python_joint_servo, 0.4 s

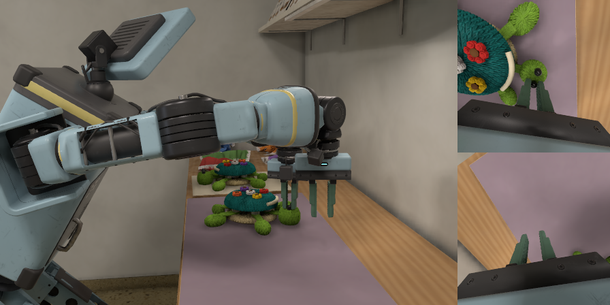R joints 137 32 -104 68 -77 89 137, 639 -258 139, 0 -1 -100, -98 21 0, 23. L joints 124 -1 -91 50 93 -89 -66, 624 -8 74, 0 -1 -100, 89 -46 0, 13. Torso joints 325. Base. Camera 383 -1097 440, 7 98 -19, 100 -8 -3
right.servo_j([2.392, 0.558, -1.816, 1.182, -1.343, 1.559, 2.383])
right.gripper.move(0.023)
left.servo_j([2.159, -0.019, -1.596, 0.878, 1.615, -1.556, -1.149])
left.gripper.move(0.013)
torso.move(0.325)
base.move(0.000, 0.000, 0.000)

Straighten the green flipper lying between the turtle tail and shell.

left.servo_j([2.158, -0.019, -1.596, 0.878, 1.614, -1.556, -1.149])
left.gripper.move(0.028)
